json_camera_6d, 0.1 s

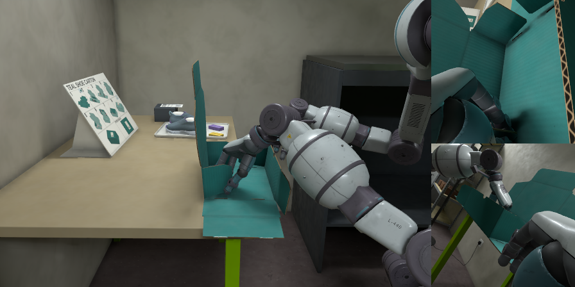R 242 29 1392, -32 93 -20, -47 -33 -82, 74, tips 21 0 153, 30 95 155, 6 95 155. L 28 121 1019, -39 92 4, 56 27 -78, 0, tips 22 -46 153, 31 -62 153, 7 -66 154. Base. Camera 1217, 1 -96 -29
{"right": {"position": [0.242, 0.029, 1.392], "rotation": [0.824, 0.168, -0.541, -0.469, -0.333, -0.818], "gripper": 0.074, "thumb": [0.021, 0.000, 0.153], "index": [0.030, 0.095, 0.155], "middle": [0.006, 0.095, 0.155]}, "left": {"position": [0.028, 0.121, 1.019], "rotation": [0.733, 0.282, 0.619, 0.557, 0.272, -0.784], "gripper": 0.000, "thumb": [0.022, -0.046, 0.153], "index": [0.031, -0.062, 0.153], "middle": [0.007, -0.066, 0.154]}, "base": [0.000, 0.000, 0.000]}

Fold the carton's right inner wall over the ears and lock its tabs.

{"right": {"position": [0.244, 0.038, 1.401], "rotation": [0.824, 0.166, -0.542, -0.467, -0.343, -0.815], "gripper": 0.066, "thumb": [0.021, 0.010, 0.153], "index": [0.030, 0.095, 0.155], "middle": [0.006, 0.095, 0.155]}, "left": {"position": [0.029, 0.139, 1.025], "rotation": [0.744, 0.284, 0.605, 0.550, 0.255, -0.795], "gripper": 0.000, "thumb": [0.027, -0.082, 0.136], "index": [0.028, -0.044, 0.144], "middle": [0.007, -0.054, 0.147]}, "base": [0.000, 0.000, 0.000]}
